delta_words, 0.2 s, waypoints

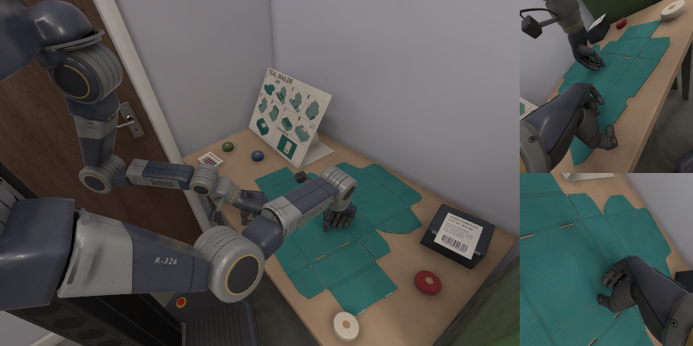R 138 631 445, -21 96 -20, 58 28 76, 19, tips 15 27 125, 21 61 123, 4 61 123, -12 65 121, -28 69 109. L -68 621 459, 9 100 0, -100 9 -1, 28, tips 16 -17 107, 16 -76 107, 6 -43 74, -10 -40 66, -21 -39 59. Base. Camera 649, -8 66 74, 99 12 0

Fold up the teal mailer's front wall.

R left 7 down 14 near 6 tipnear 1 tipleft 1 open 10t500500500i501512504m500510504r500502501l500500500 L right 1 tipaway 0 close 1t500500500i500500500m500500500r500500500l500500500 B500500500
